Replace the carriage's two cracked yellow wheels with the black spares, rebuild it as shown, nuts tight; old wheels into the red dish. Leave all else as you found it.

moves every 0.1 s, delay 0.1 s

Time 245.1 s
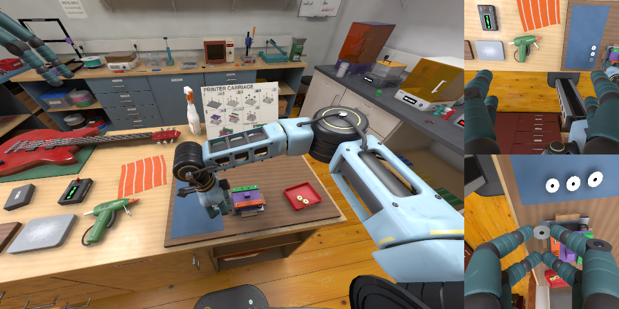C544 R495613308527596506481500598016t518485630i519516631m481507627r481493628e554548313 L409523319500600500598500519111t519566631i519434631m481434631r481566631e410499249 E490545

R528497525501425499500r500503499
R527501524501425499500
R523507520501428499500
R518511515501435499500
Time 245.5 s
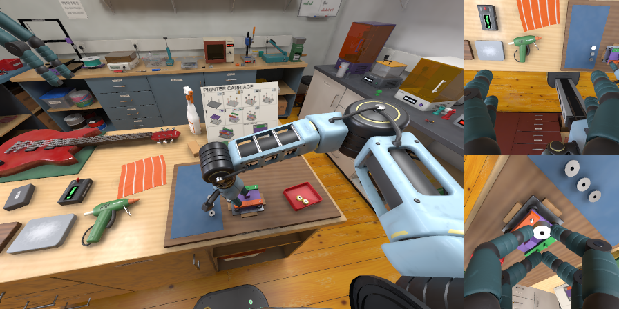C544 R504613318511596526409499542016t518485630i519516631m481506628r481493628e573544312 L409523319500600500598500519111t519566631i519434631m481434631r481566631e410499249 E490545

R511512509501455499500
R506510504500475499500
R502506500i501487495
Rt500506498i501489496m500499499r500501499
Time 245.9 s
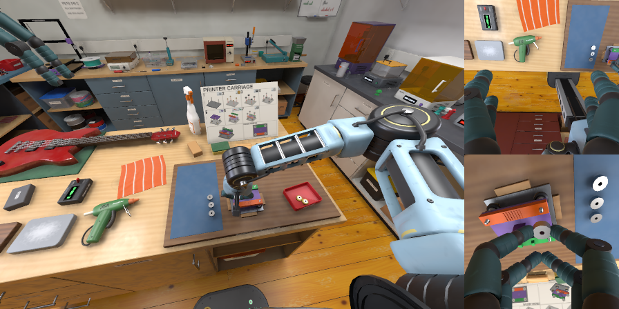C544 R506616321501596529400500504016t518485630i519516631m481506628r481493628e580545311 L409523319500600500598500519111t519566631i519434631m481434631r481566631e410499249 E490545

R500501499500500500500t500503499i501493498m500503501r500497501
Rt500502499i501495498m500504501r500496501
Ri501495498
Ri501495498
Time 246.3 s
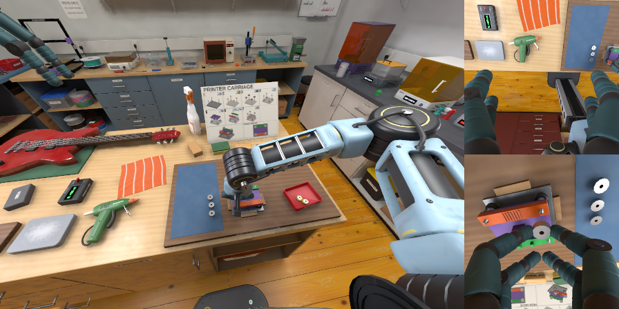C544 R507617321501596529400500503017t518484630i519517631m481509629r481490629e580546310 L409523319500600500598500519111t519566631i519434631m481434631r481566631e410499249 E490545

R501501497i501495498
R500505493e498499501
R500508492
R500509493
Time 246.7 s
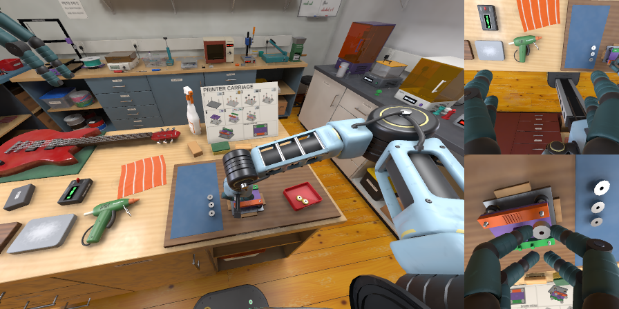C544 R507618320501596529400500503017t518484630i519517630m481510629r481489629e580546310 L409523319500600500598500519111t519566631i519434631m481434631r481566631e410500249 E490545

R501508496
R501507498
R501506499
R501506499
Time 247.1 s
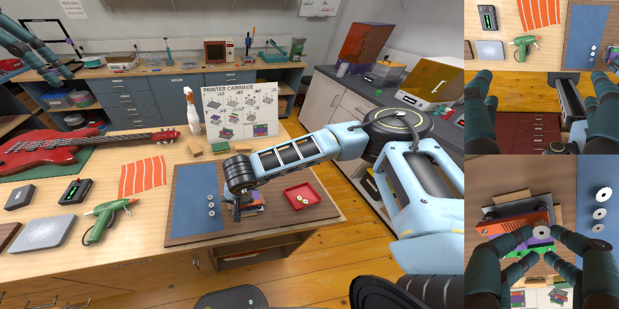C544 R507621319501596529400500503017t518484630i519517630m481510629r481489629e579547311 L409523319500600500598500519111t519566631i519434631m481434631r481566631e410500249 E490545

Ri501495498
Ri501495498
Ri501494498
Ri501495499
Ri501495499
Ri501494499
R501500499501503500500t500504499i501492498m500499500r500502500
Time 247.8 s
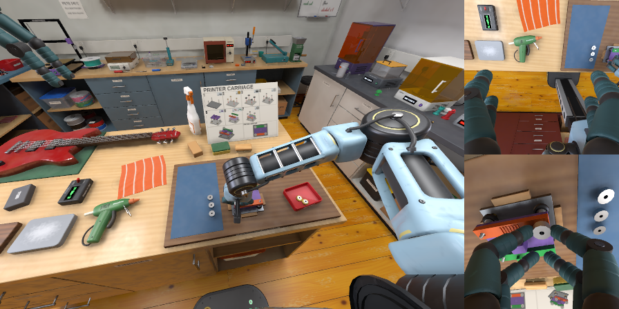C544 R507622319501596529400500503017t518484630i519517631m481510629r481489629e579547311 L409523319500600500598500519111t519566631i519434631m481434631r481566631e410500249 E490545

R503500498501522500500t500505499i501491497m500497499r500503499
R505500498500545500500i502491497r500503499
R507499497500562500500t500506499i502491497
R507500495500569500500t500507498i502489496m500497499r500503499
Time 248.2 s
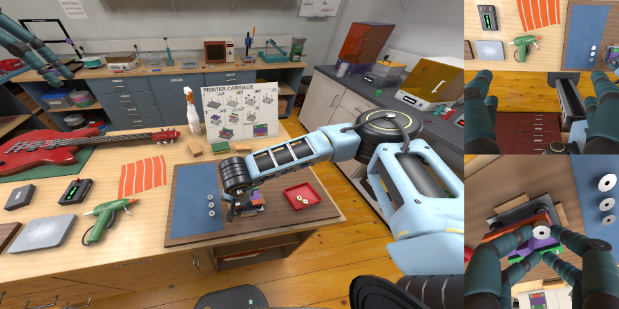C544 R508622319509596528405500532016t518484631i519516631m481508628r481492628e577548312 L409523319500600500598500519111t519566631i519434631m481434631r481566631e410500249 E490545

R506500493500572500500t500509497i502487495m500495498r500505498
R505500492501573500500t500510496i502485494m500493497r500507497
R504500492501573500500t500511495i502483492m500492496r500508496
R502500491501573500500t500512495i502481492m500491496r500509496
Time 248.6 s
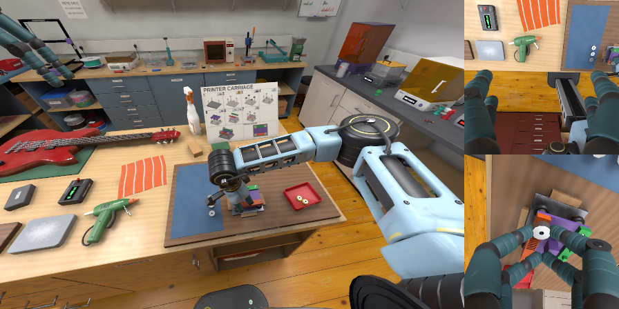C544 R510622317526596512458500591015t518485631i519516630m481506628r481494628e571552313 L409523319500600500598500519111t519566631i519434631m481434631r481566631e410500249 E490545

R500500491500573500500t500513495i502480491m500490495r500510495
R499499491500573500500i502480491e504508499
R498499492500573500500i502480491
R496499493500573500500i501480491
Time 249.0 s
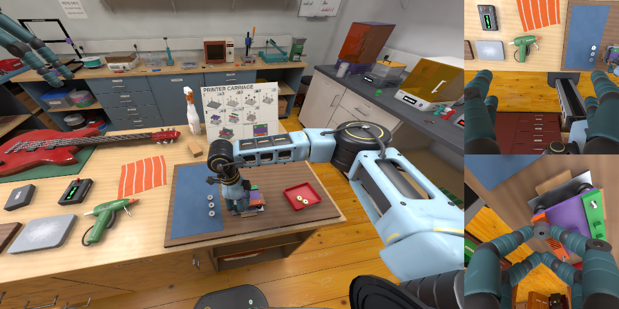C544 R510622313527596489539500592015t518485630i519516630m481506627r481494627e570556313 L409523319500600500598500519111t519566631i519434631m481434631r481566631e410500249 E490545

R495500494500573500500i501480491
R494500495500573500500i501480491
R494499497500573500500i501480491
R493499498500572500500i501480491
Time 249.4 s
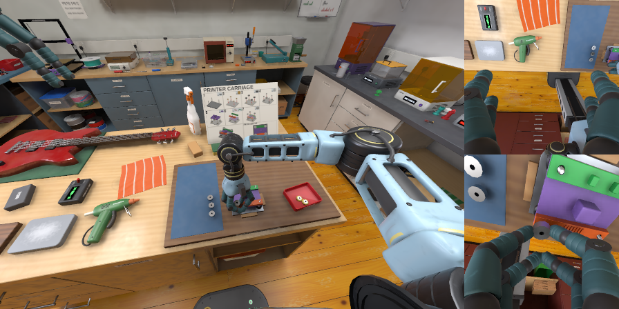C544 R508623311510596473594500534015t518485630i519516630m481506627r481494627e576559312 L409523319500600500598500519111t519566631i519434631m481434631r481566631e410500248 E490545

R493499500500573500500i501480491e529502490
R494499501500573501500i501480491e529499489
R494499503500573501500i501480491e527498489
R495499504500573501500i501480491e525498489
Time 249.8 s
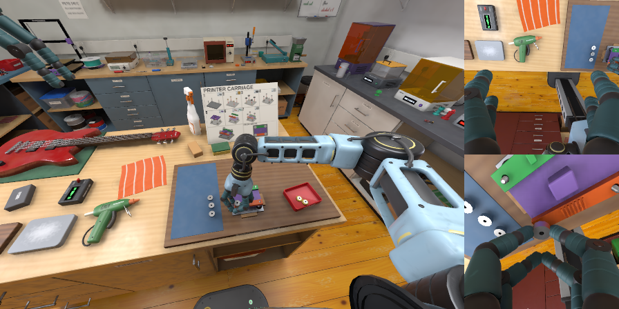C544 R505623311487596475588500453015t518485630i519516630m481506627r481494627e585560309 L409523319500600500598500519111t519566631i519434631m481434631r481566631e410500248 E490545

R496499506500573501500i501480491e521498490
R497499506500573501500i501480491e516498492
R499499507499573501500i501480491e512498494
R500499507499573501500i501480491
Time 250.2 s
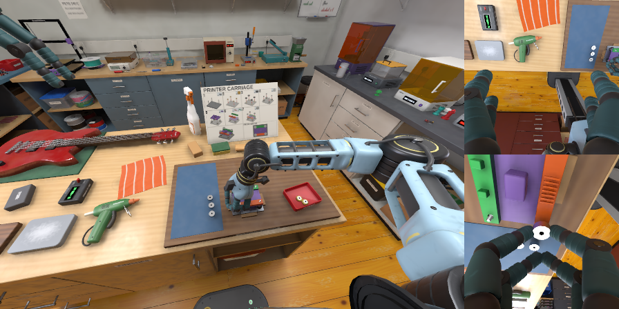C544 R503623314473596494526501403015t518485630i519516630m481506627r481494627e592559306 L409523319500600500598500519111t519566631i519434631m481434631r481566631e409499249 E490545

R502499506500573501500i501480491
R503500506500573501500i501480491
R505499505500573501500i501480491
R505499504500570501500i501480491e481506509
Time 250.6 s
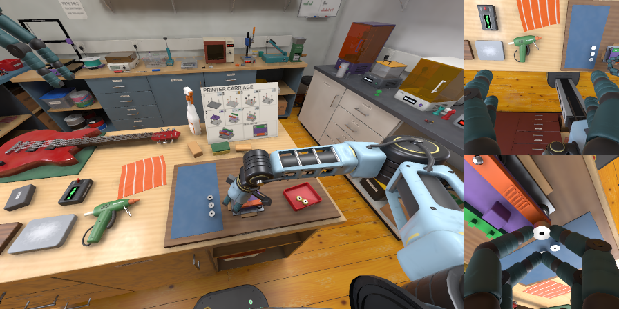C544 R503623317476596516447500416015t518485630i519516630m481506627r481494627e593559305 L409523319500600500598500519111t519566631i519434631m481434631r481566631e410500249 E490545

R504499502501551501500i501480491
Ri501481491
R501499500i501480491
R501499500500504500500t501511496i501483493m500494497r500507497
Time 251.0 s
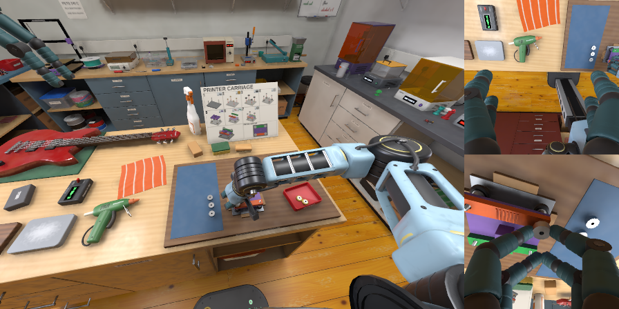C544 R505622318487595527411500455015t518485630i519516630m481506627r481494627e588561307 L409523319500600500598500519111t519566631i519434631m481434631r481566631e410500249 E490545

Rt501506498i501490496m500499500r500501500
Rt500505498i501492497m500501500r500499500
Ri501491497m500501500r500499500
R500499499500499500500t500503499i501495499
R500499499500497500500t501500500i500499500m500499500r500501500
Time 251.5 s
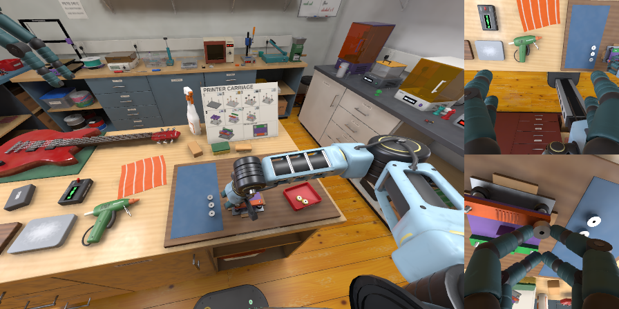C544 R505622319487596527410500456016t518484630i519516630m481507628r481492628e588561308 L409523319500600500598500519111t519566631i519434631m481434631r481566631e410500249 E490545

R499498498500484500500t500498500i500502500m500501500r500499500
R497496496500463500500t500496500i500504500m500503500r500497500
R496496495500444500500t500494500i500506500m500510501r500490501
R496497493500432500500m500511502r500489502e515491493
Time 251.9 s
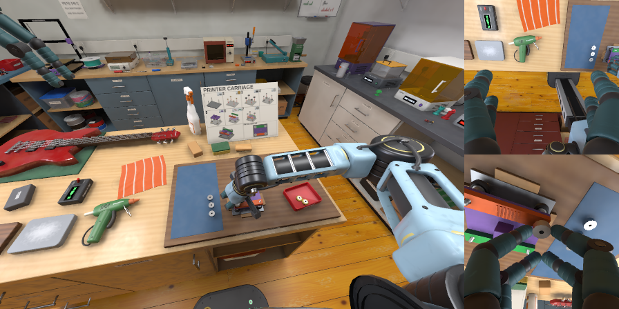C544 R504622318481596522423500436022t519481631i519519631m481509628r481491628e591560306 L409523319500600500598500519111t519566631i519434631m481434631r481566631e410500249 E490545

R497498493500428500500t500498500i500502500m500510502r500490502
R499499492500427501500m500507502r500493502
R500499492500427501500
R501499491500426501500m500503501
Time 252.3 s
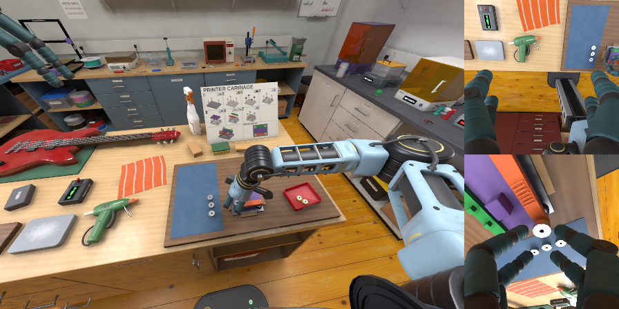C544 R503621316472596505483500401029t519477631i519523631m481520630r481480630e593558305 L409523319500600500598500519111t519566631i519434631m481434631r481566631e410500249 E490545

R502499492500426501500
R504499492500426501500r500499500
R505499493500426501500e477499511
R507499494500426500500
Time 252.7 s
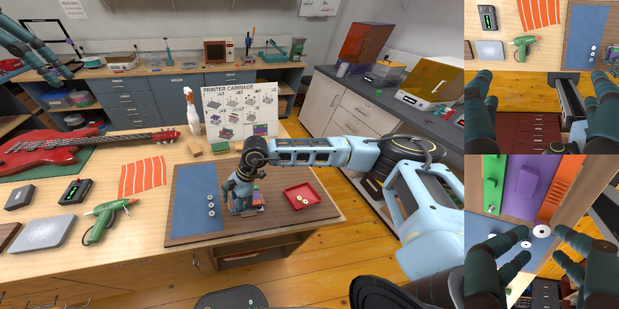C544 R503621313477596482561500421029t519478631i519523631m481522631r481478631e590559307 L409523319500600500598500519111t519566631i519434631m481434631r481566631e410500249 E490545

R507499496500426500500
R508500497500426500500
R508500499500426500500
R508500500500427500500
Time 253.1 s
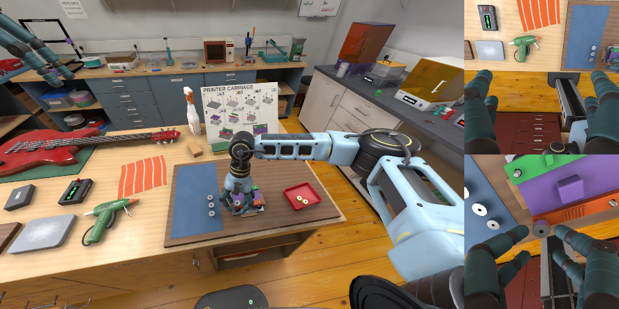C544 R506621311498596471600500493029t519478631i519523631m481522631r481478631e581558310 L409523319500600500598500519111t519566631i519434631m481434631r481566631e410499248 E490545

R508499502500427500500
R507499503500427500500e479492505
R506499505500426500500e482490504
R505499506500426499500e486490503
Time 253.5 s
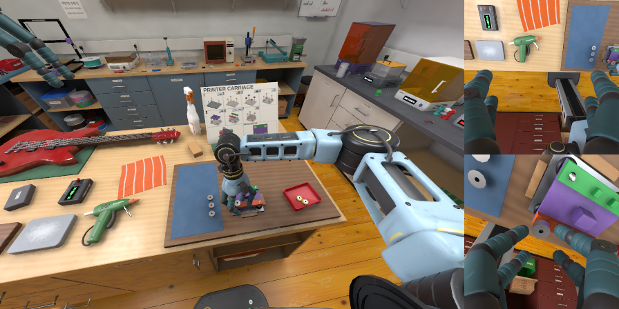C544 R509622313522596481565500576029t519478631i519523631m481522631r481477631e572557312 L409523319500600500598500519111t519566631i519434631m481434631r481566631e409499248 E490545

R503499507501426499500e491491502
R501499507501427499500e495488502
R500499507500427500500
R499499507500427499500
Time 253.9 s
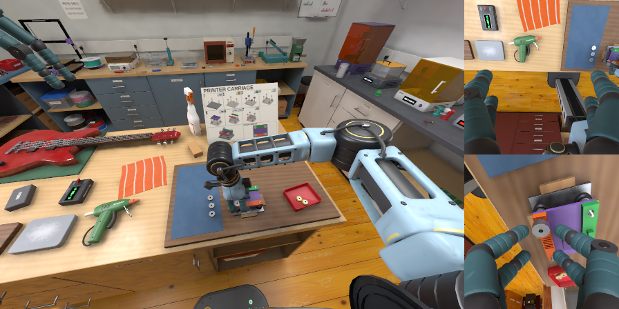C544 R510622315529596501497500600029t519478631i519523631m481522631r481477631e570554313 L409524319500600500598500519111t519566631i519434631m481434631r481566631e410500248 E490545

R497500506500427499500
R496502505500427499500
R495502503500439500500
R497502502500461500500
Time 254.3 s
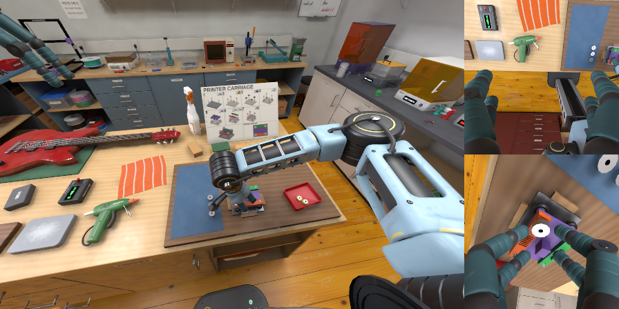C544 R509621318519596522424500565029t519478631i519523631m481522631r481477631e572550313 L409523319500600500598500519111t519566631i519434631m481434631r481566631e410500249 E490545

R499501500
hold
hold
hold
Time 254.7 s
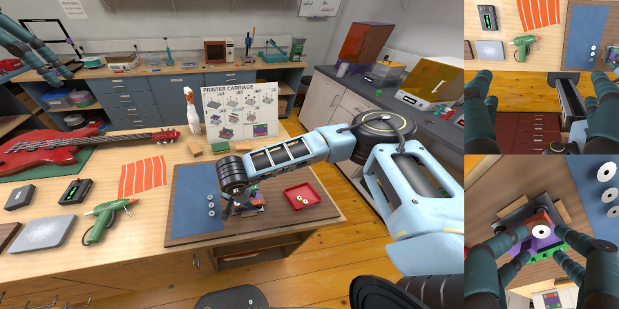C544 R508622319510596527407500536029t519478631i519523631m481522631r481477631e575549312 L409523319500600500598500519111t519566631i519434631m481434631r481566631e410500249 E490545

R500499499500498500500t500505500i500495500m500495500r500504500
R500500499500496500500t500509500
Rt500504500m500495500r500504500
Rt500499500i500495500m500495500r500504500
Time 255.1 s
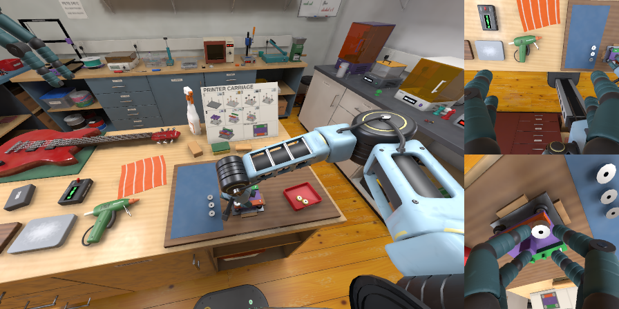C544 R508622319510596528406500533020t519483631i519519631m481519631r481481631e576549312 L409523319500600500598500519111t519566631i519434631m481434631r481566631e410499249 E490545

Ri500495500m500495500r500504500
R501499499500504500500i500500501r500504500
R503500497500523500500t500503499i500496499m500497499r500503499
R506500496500546500500t500508497i500489495m500490495r500510496
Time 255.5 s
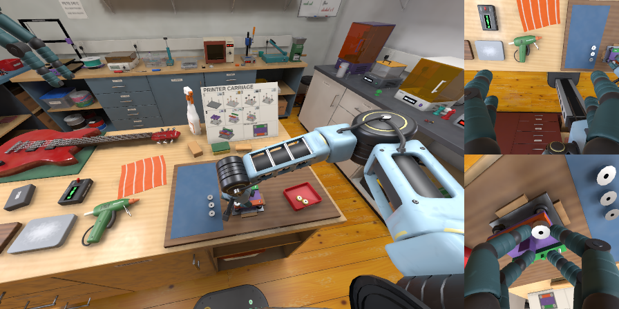C544 R508622319510596528406500533019t519481631i519517631m481514631r481484631e576549312 L409523319500600500598500519111t519566631i519434631m481434631r481566631e410500249 E490545

R506501494500563500500t500513495i500481491m500483492r500516492
R506500493500570500500t500513495i500479490m500484492r500516492
R504500492501573500500r500511495
R503500491501574500500i500480491m500490495
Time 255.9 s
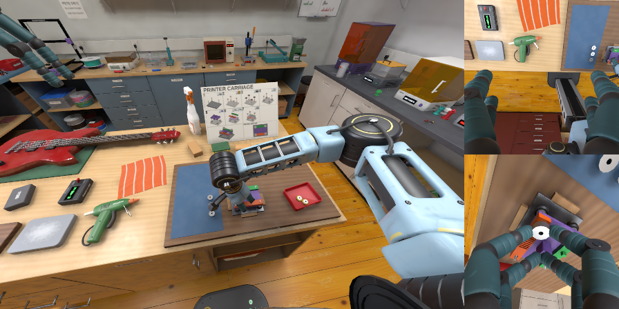C544 R510622317525596514449500586015t519484630i519515630m481505627r481493627e570553313 L409523319500600500598500519111t519566631i519434631m481434631r481566631e410499249 E490545

R501500490501574500500
R500499491500574500500e503510499
R498499491500574500500e509508498
R497499492500574500500e514507497
